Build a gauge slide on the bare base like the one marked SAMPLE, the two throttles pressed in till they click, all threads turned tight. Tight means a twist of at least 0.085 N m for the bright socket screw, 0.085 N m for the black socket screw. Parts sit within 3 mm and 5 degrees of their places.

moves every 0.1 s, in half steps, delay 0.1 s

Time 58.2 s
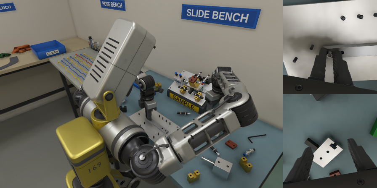C534 R582649418500600500594500534062e564586348 L500660428500600500546500411014e453600482

L500500500500382500500e496484499
L500500500500384500500
L501498498501384498500
L501500498500384500500
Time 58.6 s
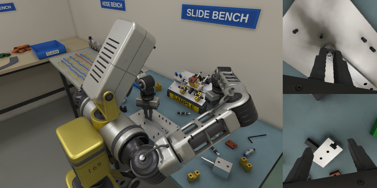C534 R582649418500600500594500534062e564586348 L500660428500600500597500476014e453598482

L500500500500384500500
L499500502500384500500e497484498
L498500499500384500500
L500500500500382500500
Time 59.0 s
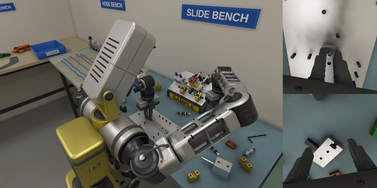C534 R582649418500600500594500534062e564586348 L500660428500600500582500557014e453595481

L500500500500382500500e498484496
L500500500501384498500
L500500500501384498500
L500500500500384500500e499484494
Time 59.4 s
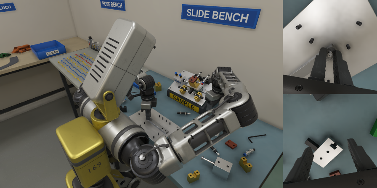C534 R582649418500600500594500534062e564586348 L500660427500600500511500599014e453592480

L500500500500382500500
L500500500500382500500
L500500500500410500500
L500500500500454500500
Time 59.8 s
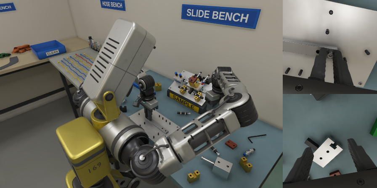C534 R582649418500600500594500534062e564586348 L500660428500600500433500575014e452589479

hold
hold
hold
L500500500500502500486
hold
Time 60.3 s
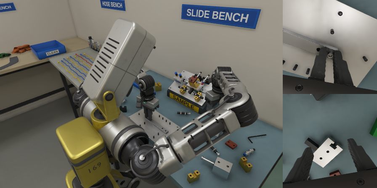C534 R582649418500600500594500534062e564586348 L500660428500600500425500566014e452589479

hold
hold
L501500498498524499500
L501500498500570500500e502504501
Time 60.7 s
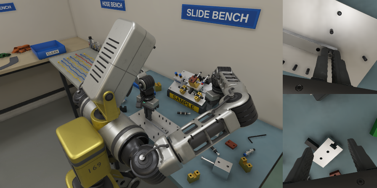C534 R582649418500600500594500534062e564586348 L500660428500600500427500568009e452589479

L501500498500604500500
L501500498500616500500
L501500498498618499500
L501498498497618500500e500514503
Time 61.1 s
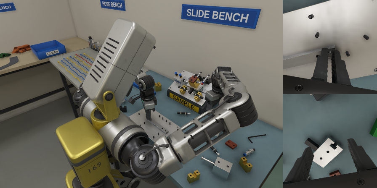C534 R582649418500600500594500534062e564586348 L500660428500600501491499600009e453591480

L501498498499618502500
L501498498500618500500
L501498498498618499500e500514503
L501498498498618499500
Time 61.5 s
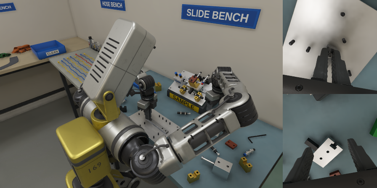C534 R582649418500600500594500534062e564586348 L500660428500600501569500573009e453594481

L501498498498618499500
L501498498498618499500e499510502
L501498498500618500500
L501498498500618500500
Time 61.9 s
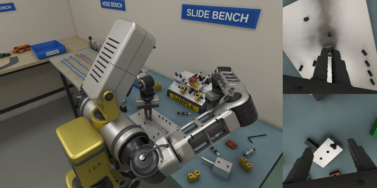C534 R582649418500600500594500534062e564586348 L500660428500600500600500496009e452597482

L501498498500616500500
L502498501500616500500e502508501
L502498501500618500500
L503498500500618500500
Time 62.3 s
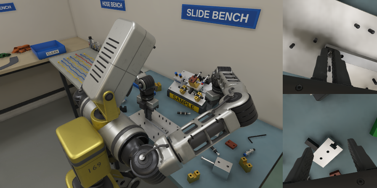C534 R582648418500600500594500534062e564586348 L500660428500600500563500422009e453599482

L501498498500618500500
L501498498498618499500e500506500
L501498498498618499500
L501498498500618500500
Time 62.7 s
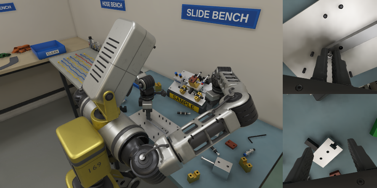C534 R582649418500600500594500534062e564586348 L500660428500600500483500401010e453602482

L498498499500592500500
L500498500500546500500
hold
L500500500
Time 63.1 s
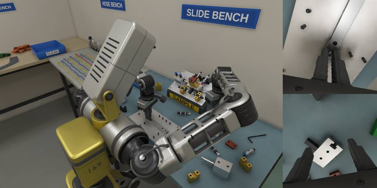C534 R582649418500600500594500534062e564586348 L500660428500600500436500423008e453604483

hold
L500500500500500500520
hold
hold
hold
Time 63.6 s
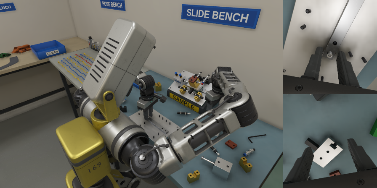C534 R582649418500600500594500534062e564586348 L500660428500600500436500423028e453604483

L499488502
L498466503500496500500
L496454519500478500500e476472503
L490456549500448500500e450474508
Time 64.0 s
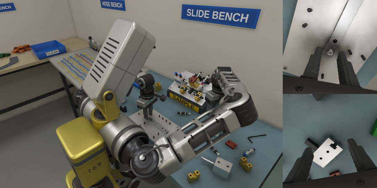C534 R582649418500600500594500534062e564586348 L500657428500600500437500423028e453602483

L484466574500422500500e429486513
L480478589500408500500e420494512
L480488594500402500500
L480494596500398500500
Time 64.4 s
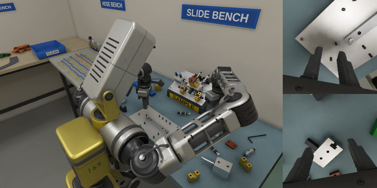C534 R582649418500600500594500534062e564586348 L497649442500600500482500402028e439599485

L480498596500398500500
L480500596502398501500
L479498595502400501500
L479498595500400500500e456506496
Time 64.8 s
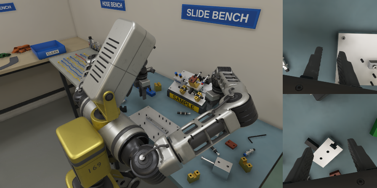C534 R582649418500600500594500534062e564586348 L493649462500600500554500416028e425601486

L479500595500398500500e462502495
L481498595500398500500e473502496
L481498595502400501500e482504497
L480500596502400501500e487502498
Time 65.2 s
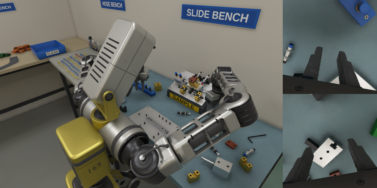C534 R582649418500600500594500534062e564586348 L488648483500600499597500475028e417602485

L479500595502400501500
L479498595501398498500
L480500594501398498500
L481502595500400500500
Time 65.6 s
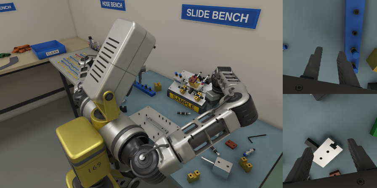C534 R582649418500600500594500534062e564586348 L484648503500600500588500547028e415603485

L481510595502402501500
L481518592502404501500
L484530574502420501500e520502502
L492538546501450498500e515504503
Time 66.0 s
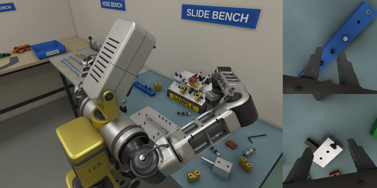C534 R582649418500600500594500534062e564586348 L480650523500600499534501594028e419604486

L498534520503478500500
L500518507502494501500
hold
hold
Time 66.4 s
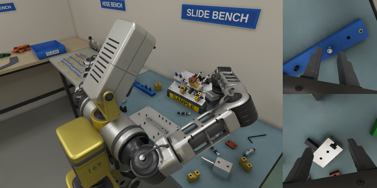C534 R582649418500600500594500534062e564586348 L479656529500600500510500599028e421605486

hold
L501516498500500500489
L501530498
L500524497
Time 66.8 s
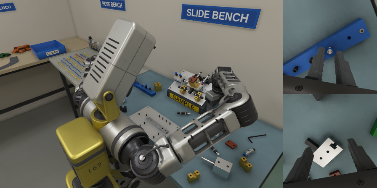C534 R582649418500600500594500534062e564586348 L479658529500600500511500599017e421605486

L498508499
L500500500
hold
hold
hold
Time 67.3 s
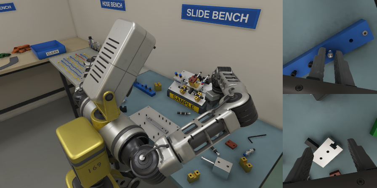C534 R582649418500600500594500534062e564586348 L479660529500600500511500599017e421606486

L500500500500500500483
hold
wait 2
L500486500
L500460500
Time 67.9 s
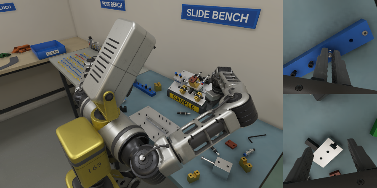C534 R582649418500600500594500534062e564586348 L479660529500600500511500599009e421606486

L506444485501494498500
L513446458500482500500
L522458427500468500500
L533470398500456500500
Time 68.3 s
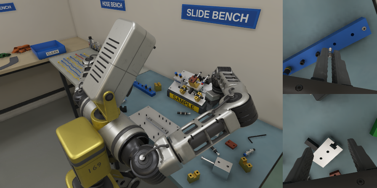C534 R582649418500600500594500534062e564586348 L480651525500600500505500600009e420603486

L540482381498450499500
L542490375497446500500e504484498
L542496373497444500500
L543498371498444499500
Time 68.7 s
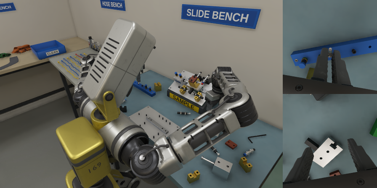C534 R582649418500600500594500534062e564586348 L488646502500600501470499596009e418601485

L542498373498444499500
L543498374497444500500
L543498374497444500500e561472497
L543498374500444500500e569466493
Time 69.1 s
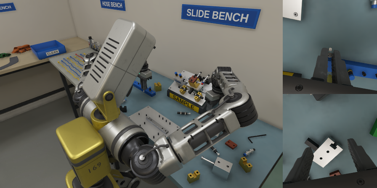C534 R582649418500600500594500534062e564586348 L496646475500600500435500576009e425598485

L542498373500444500500e577466489
L542498373498444499500e587466481
L543498374498444499500e594464471
L543498374498444499500e598462459
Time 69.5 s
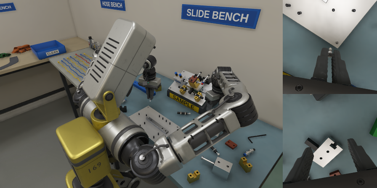C534 R582649418500600500594500534062e564586348 L505645448500600501410500544009e442591482

L543500374498444499500e600462449
L542504375498444499500e600466439
L542512380498446499500e596472431
L539524387498450499500
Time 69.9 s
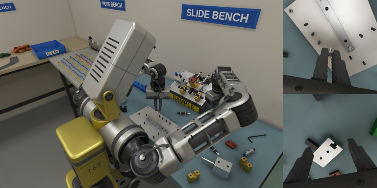C534 R582648418500600500594500534062e564586348 L514645421500600501400500506009e463582472

L530534413497462500500
L516540453498478499500
L509532484498490499500
L502516497
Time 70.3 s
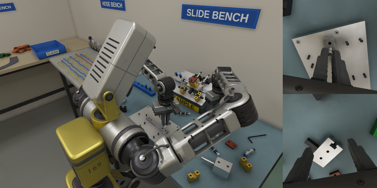C534 R582649418500600500594500534062e564586348 L520652403500600500402500479009e478581460

hold
hold
hold
L500504503
L500510503
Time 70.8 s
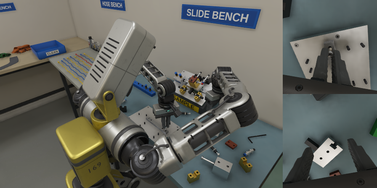C534 R582649418500600500594500534062e564586348 L520654403500600500403500477009e478582460

L500512500
L500512500
hold
hold
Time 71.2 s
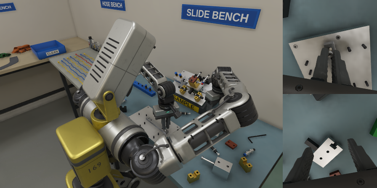C534 R582649418500600500594500534062e564586348 L520656403500600500403500478009e479583460

hold
L500512500
L500522500
L500518500
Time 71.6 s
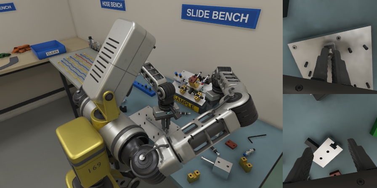C534 R582649418500600500594500534062e564586348 L520658403500600500403500478009e479583460

hold
hold
L502500501500550500500
L502500501500598500500
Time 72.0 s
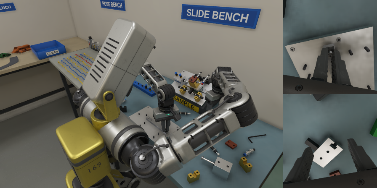C534 R582649418500600500594500534062e564586348 L520659403500600500402500481009e480584460

L501500498500620500500
L501500498500622500500
L501500498501622498500
L500500500500622500500
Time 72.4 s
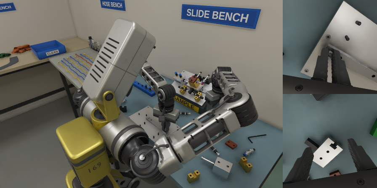C534 R582649418500600500594500534062e564586348 L520659403500600500422500562009e481590462

L500502500500622500500
L500502500500622500500
L500500500500622500500e502516504
L500500500500622500500
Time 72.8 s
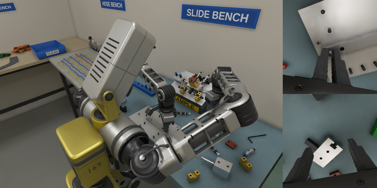C534 R582649418500600500594500534062e564586348 L520660403500600500499500600009e482595463

L500500500500622500500
L500500500500622500500
L500500500500622500500
L499500502500624500500
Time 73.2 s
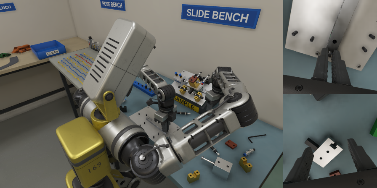C534 R582649418500600500594500534062e564586348 L520660403500600500577500564009e482598464

L499500502500624500500e500512503
L499500502500622500500
L499500502500622500500
L499500502500622500500
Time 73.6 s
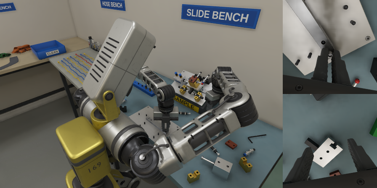C534 R582649418500600500594500534062e564586348 L520660403500600500598500479009e482602464

L499500502500622500500
L500500503500622500500
L500500503500622500500
L500500503501622498500
